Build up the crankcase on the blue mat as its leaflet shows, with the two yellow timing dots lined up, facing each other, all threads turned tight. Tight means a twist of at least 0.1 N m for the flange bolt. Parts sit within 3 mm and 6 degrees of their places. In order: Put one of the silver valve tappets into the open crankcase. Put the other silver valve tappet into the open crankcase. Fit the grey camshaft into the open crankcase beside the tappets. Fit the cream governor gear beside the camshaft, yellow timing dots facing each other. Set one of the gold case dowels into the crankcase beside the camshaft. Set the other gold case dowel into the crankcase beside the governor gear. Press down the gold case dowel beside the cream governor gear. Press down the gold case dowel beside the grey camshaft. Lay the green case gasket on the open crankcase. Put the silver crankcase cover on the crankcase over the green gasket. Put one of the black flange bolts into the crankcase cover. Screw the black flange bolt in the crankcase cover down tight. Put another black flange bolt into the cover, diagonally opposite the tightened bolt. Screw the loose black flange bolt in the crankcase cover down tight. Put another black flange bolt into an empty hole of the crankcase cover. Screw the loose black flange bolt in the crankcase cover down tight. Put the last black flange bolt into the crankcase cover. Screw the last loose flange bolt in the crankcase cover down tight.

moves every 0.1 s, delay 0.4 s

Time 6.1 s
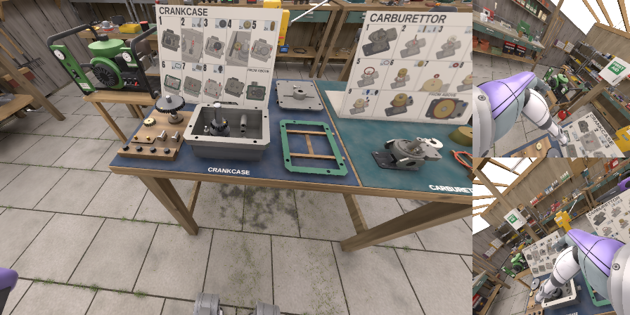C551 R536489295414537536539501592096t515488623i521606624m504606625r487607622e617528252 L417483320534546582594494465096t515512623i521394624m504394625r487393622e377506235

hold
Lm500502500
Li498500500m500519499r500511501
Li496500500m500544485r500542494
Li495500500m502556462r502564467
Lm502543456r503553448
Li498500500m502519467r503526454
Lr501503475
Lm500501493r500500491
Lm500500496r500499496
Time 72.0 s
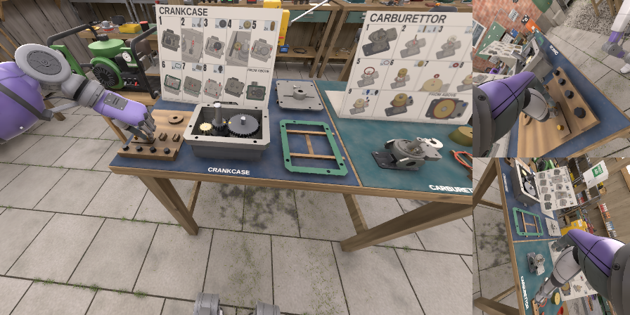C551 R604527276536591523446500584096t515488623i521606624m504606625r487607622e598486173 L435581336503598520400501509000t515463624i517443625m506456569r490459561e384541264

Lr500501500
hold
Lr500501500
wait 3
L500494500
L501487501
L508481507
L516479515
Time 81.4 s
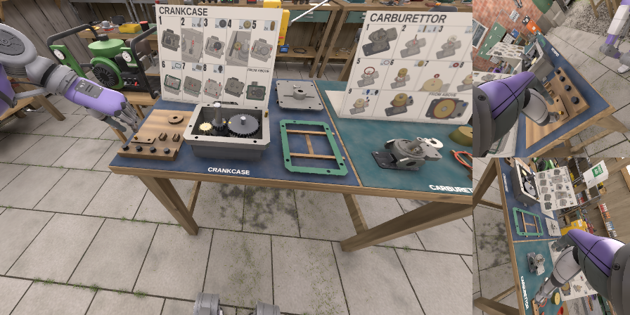C551 R604527276536591523446500584096t515488623i521606624m504606625r487607622e598486173 L425573336503598520400502509009t515470624i515435626m506456574r490460566e382537262

L500507500
hold
L500501500
hold
hold
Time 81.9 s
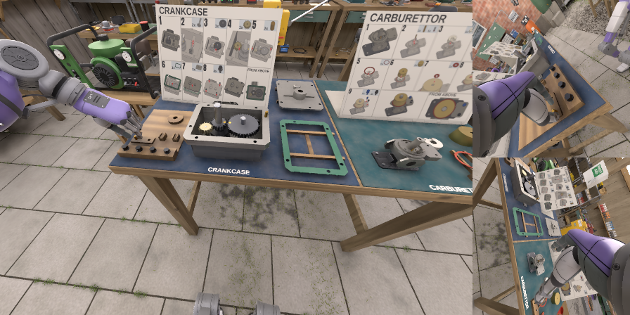C551 R604527276536591523446500584096t515488623i521606624m504606625r487607622e598486173 L425580336504598520400502510009t515470624i515435626m506456574r490460566e382539262

Lt500498500i500504499
Lt500495500i501507500
hold
Lt500496500i501505500
Lt500496500i501506500
Lt500496500i500506500
Lt500496500i500506500
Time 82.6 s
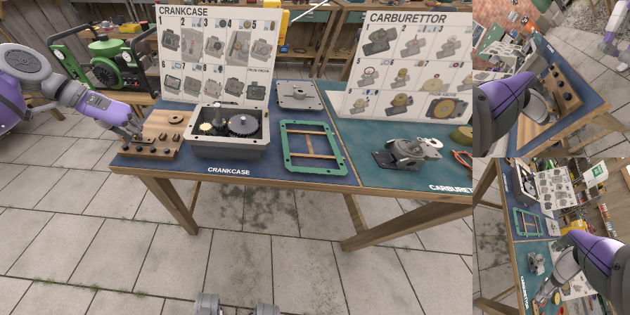C551 R604527276536591523446500584096t515488623i521606624m504606625r487607622e598486173 L425581336504598520400502510006t515469624i515438625m506456574r490460566e382539261

Lt500496500
Lt500496500
Lt500495500
Lt500498499i501504499
Lt500497498i501505498m500500497r500499498
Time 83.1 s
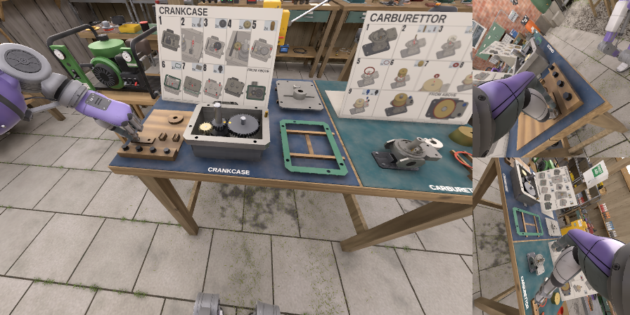C551 R604527276536591523446500584096t515488623i521606624m504606625r487607622e598486173 L425581336504598520400502510000t515462624i516447626m506456574r490460566e382539261

Lt500496498i501507498r500500497
Lm500500497
Lm500500497r500500497
Lm500500497
Lr500499498
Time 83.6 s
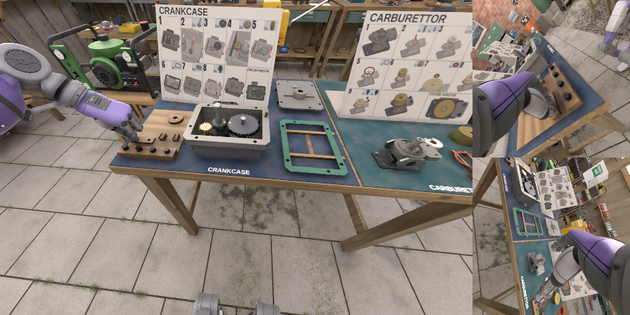C551 R604527276536591523446500584096t515488623i521606624m504606625r487607622e598486173 L425581336504598520400502510000t515461624i517449626m506456574r490460565e382539261

hold
hold
hold
hold
hold
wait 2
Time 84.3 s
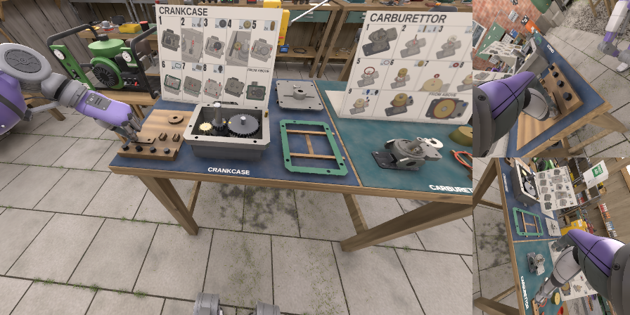C551 R604527276536591523446500584096t515488623i521606624m504606625r487607622e598486173 L425581336504598520400502510000t515461624i517450625m506456569r490459561e382539261

Lr500501500
hold
hold
Lr500501500
Lr500501500
hold
Lr500501500
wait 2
Lt500503500i499492500m500500506r500499505
Lt500509500i498487500
Lt500511500i498486500
hold
Lt500504500
Li500498500
hold
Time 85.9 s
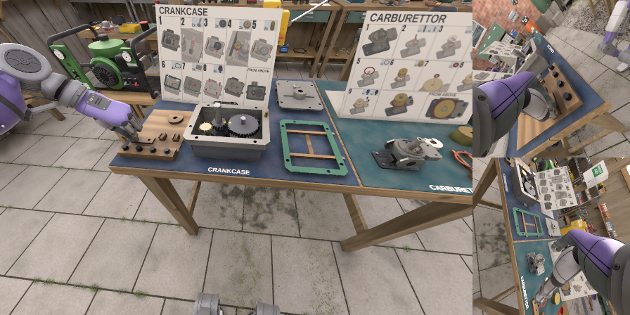C551 R604527276536591523446500584096t515488623i521606624m504606625r487607622e598486173 L425581336504598520400502510000t515462624i517448625m506457571r490461563e382539261

hold
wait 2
L500500502t500499500i500501500
L500500504
hold
L500500501
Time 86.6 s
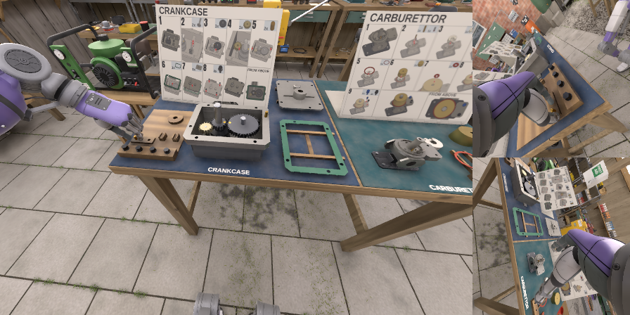C551 R604527276536591523446500584096t515488623i521606624m504606625r487607622e598486173 L425581336504598520400502510011t515472624i515435625m506456575r490460566e382539261

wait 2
Lt500495500i500504500
hold
Li500505500
Lt500496500i501505500
Lt500496500i501505500
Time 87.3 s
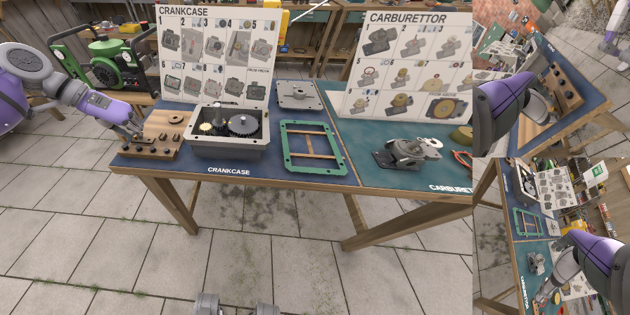C551 R604527276536591523446500584096t515488623i521606624m504606625r487607622e598486173 L425581337504598520400502510010t515471624i515436625m506456575r490460566e382539262

Lt500496500i501505500
Lt500495500i500505500
Lt500497499i500503499m500500499
Lt501495498i501505498m500500497r500499498
Lt501494498i501506498r500500497
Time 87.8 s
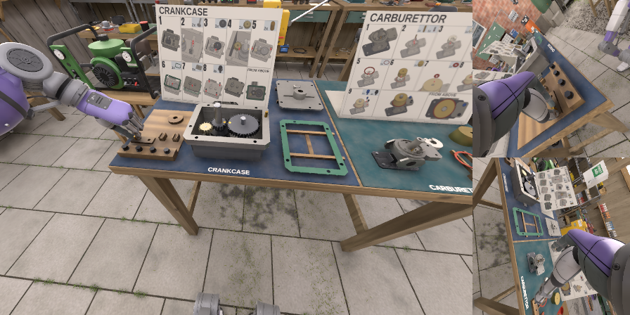C551 R604527276536591523446500584096t515488623i521606624m504606625r487607622e598486173 L425581337504598520400502510000t515465624i516443626m506456575r490460566e382539262

Lt501492498i501508498m500500497
Lm500500497r500500497
hold
Lm500500497r500499498
Lm500500497r500499498
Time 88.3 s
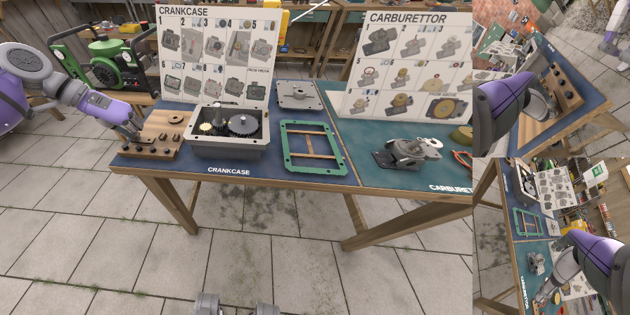C551 R604527276536591523446500584096t515488623i521606624m504606625r487607622e598486173 L425581337504598520400502510000t515463624i516444626m506456572r490460564e382539262

hold
Lr500499498
Li501507498r500501500
hold
Lr500501500
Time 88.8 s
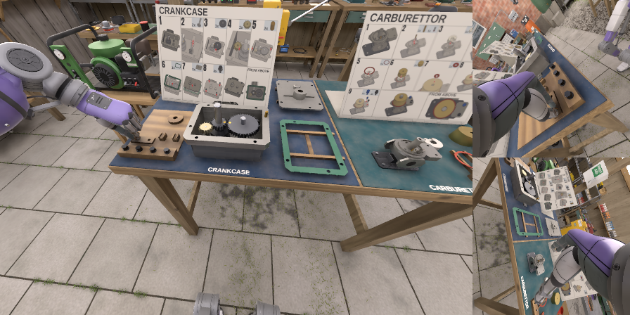C551 R604527276536591523446500584096t515488623i521606624m504606625r487607622e598486173 L425581337504598520400502510000t515463625i516445626m506456568r490459561e382539262

Lr500501500
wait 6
L500494500
L502487500
L510481499e500493502
L521479498
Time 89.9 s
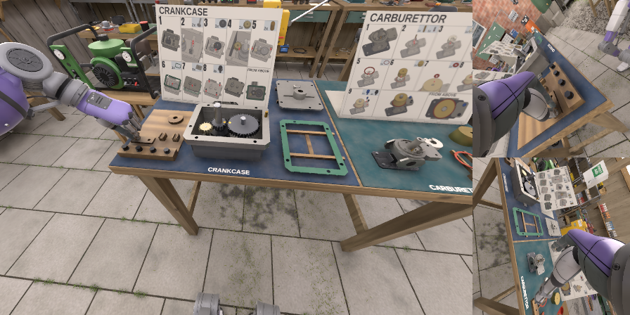C551 R604527276536591523446500584096t515488623i521606624m504606625r487607622e598486173 L425581337504598520400502510000t515463625i516445626m506456567r490460560e382539262

L534478496
L545477494
L553475493
L556474493
L553477493
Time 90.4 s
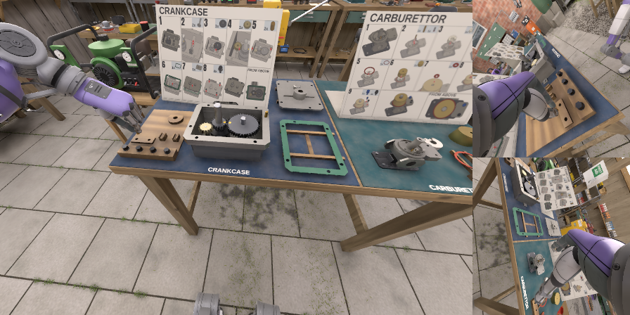C551 R604527276536591523446500584096t515488623i521606624m504606625r487607622e598486173 L431573336503598520400501510000t515463625i516445626m506456567r490460560e383537264

L547481494e516498523
L539487495
L531492496
L522499497
L513505498
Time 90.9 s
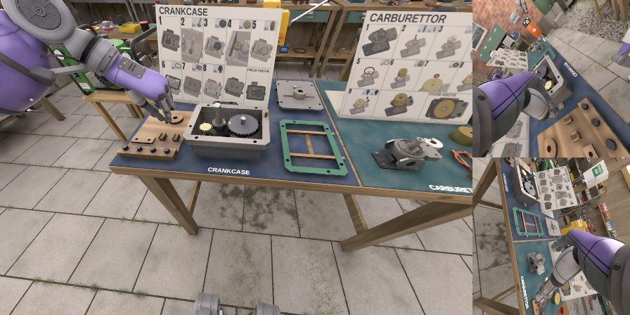C551 R604527276536591523446500584096t515488623i521606624m504606625r487607622e598486173 L458560332503598520400501510000t515463625i516445626m506456567r490460560e389539274

L507508499500501499500
L502508500
hold
L499502500
hold
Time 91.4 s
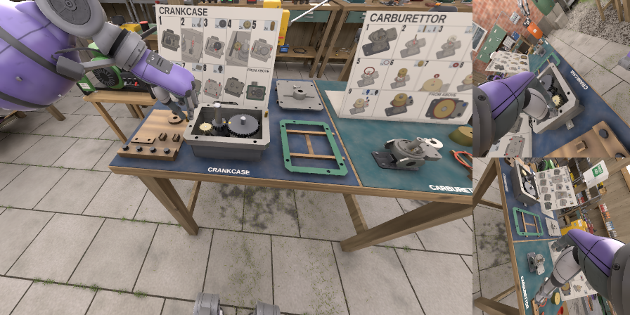C551 R604527276536591523446500584096t515488623i521606624m504606625r487607622e598486173 L471559330503598520400502510000t515463625i516445626m506456567r490460560e395539281

L500500500
L500500500
L500501500500500498500
L499503500500499497500
L499504500
L500504500500500499500
L500503500
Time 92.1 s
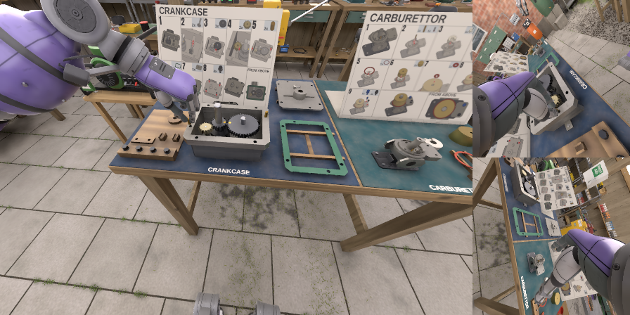C551 R604527276536591523446500584096t515488623i521606624m504606625r487607622e598486173 L471560331504598520401502510000t515463625i516445626m506456567r490460560e395540281

L500503500
L500502500
hold
hold
Lt501496499i501504499
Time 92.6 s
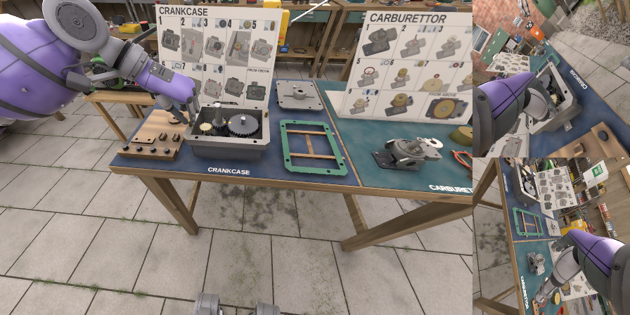C551 R604527276536591523446500584096t515488623i521606624m504606625r487607622e598486173 L471562331507598520401505510000t515463625i516445626m506456567r490460560e394541279

Lt501500500i500500501
Lt500501500i500499500
Lt500502500i500499500
Lt500502500i500498499
Lt500503500i499495500
Lt500508499i498487498m500500503r500500502
Li499486497m500500505r500500504
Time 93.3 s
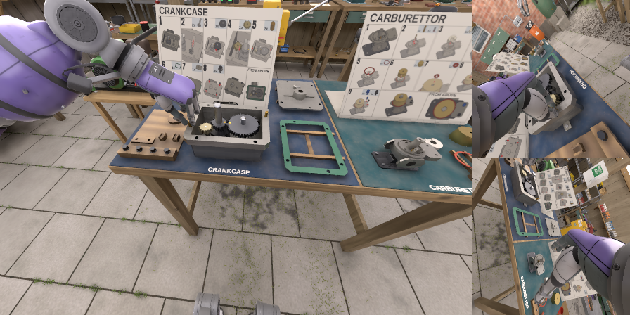C551 R604527276536591523446500584096t515488623i521606624m504606625r487607622e598486173 L471563331507598520401505510000t515464625i516444627m506456567r490460560e394541279

Lt500504500i499490497m500500506r500500505
Li500497500m500501503
Lt500499500i500502501m500500502r500499502
Lm500500502r500499501
Lt500499500
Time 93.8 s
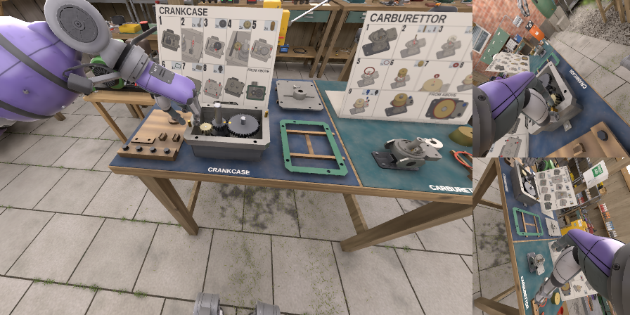C551 R604527276536591523446500584096t515488623i521606624m504606625r487607622e598486173 L471563331507598520401505510009t515471624i515437625m506456569r490460562e394541279

Lr500500501
hold
L500496500499500499500
L499488501498501497500
L499484502493501494500
L498485504487502490500
L497490505485502489500
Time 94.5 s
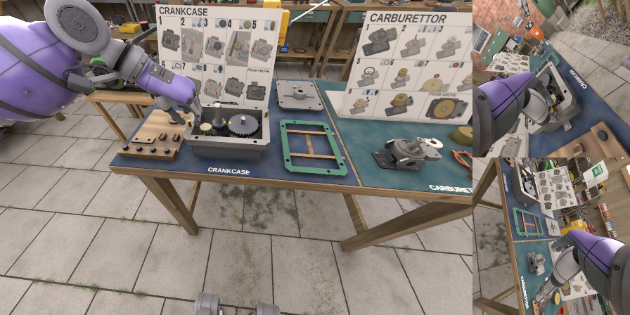C551 R604527276536591523446500584096t515488623i521606624m504606625r487607622e598486173 L471563331507598520401505510010t515471624i515435625m507457574r490460566e394541279

L497493504486502489500
L498495503489502491500
L499495503491501493500
L499497502494501495500
L499498501496501497500
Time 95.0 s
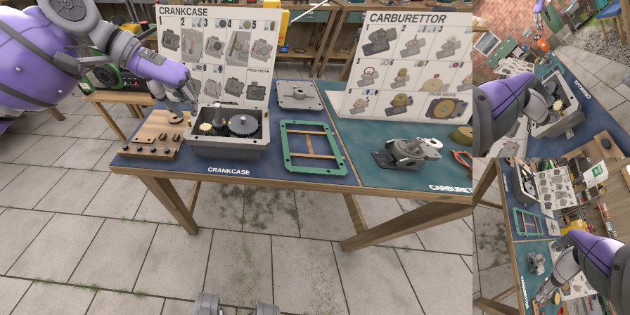C551 R604527276536591523446500584096t515488623i521606624m504606625r487607622e598486173 L471556331520598504402520510010t515471625i515435625m507457574r490460566e396541282

L499499500497501498500
hold
hold
hold
Lt515494500i499491501m499500502r500500501
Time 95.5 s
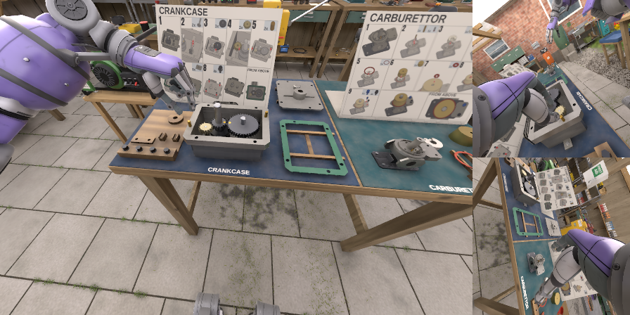C551 R604527276536591523446500584096t515488623i521606624m504606625r487607622e598486173 L470554332531594490406532509010t515471625i515435625m507457574r490460566e399543284

Lt539477491i500464498m498488532r500500518
Lt549459476i506437485m496445551r497477546
Lt536445461i507437475m497401530r494427548
Lt505443455i509458476m500401497r493399515
Lt490462469i507480483m502439477r495418487
Lt490484488i505495496m502489492r499468486
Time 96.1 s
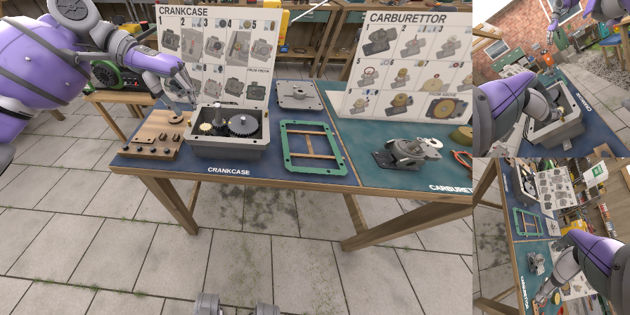C551 R604527276536591523446500584096t515488623i521606624m504606625r487607622e598486173 L470554332532594488406534509009t531465624i515424626m506457581r490461570e399544284

Lt495501503i499510509m500506504r500495496
Lt497515511i492540526m499543519r501521513
Lt488528513i490571527m500586501r504570510
Lt477540508i495580514m502593467r507594476
Lt469542497i499554502m502563454r506574451
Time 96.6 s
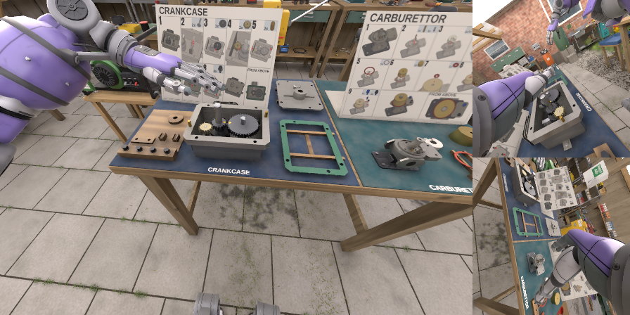C551 R604527276536591523446500584096t515488623i521606624m504606625r487607622e598486173 L470554332532594488406534509028t559398574i526359599m504350606r482361603e399544284

Lt475532493i501524497m502521466r504531452
Lt486518496
Lt493507496i500502500m500501494r500500493
L500501500t497502498m500500495
L501506500t498502498i500503499
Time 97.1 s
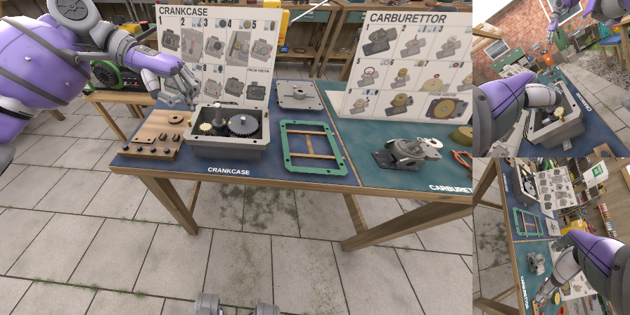C551 R604527276536591523446500584096t515488623i521606624m504606625r487607622e598486173 L470554332532594488406534509000t537436587i517443627m505453590r489456590e399544284

L501511500500499501500i500503499m500500498e498500498
L500513500
L500510501
L500509501
L500506500
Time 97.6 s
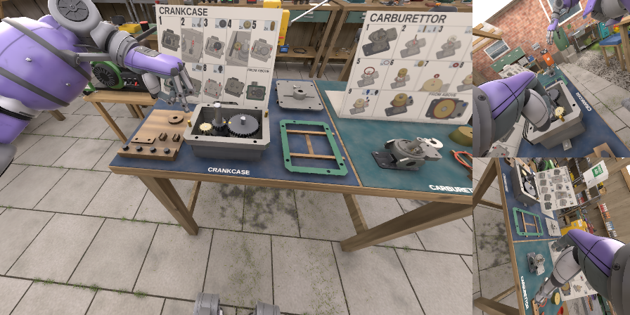C551 R604527276536591523446500584096t515488623i521606624m504606625r487607622e598486173 L470555332532594488406534509000t521455581i517450625m506456575r490460566e399544284

hold
hold
hold
L500502500
L500505500
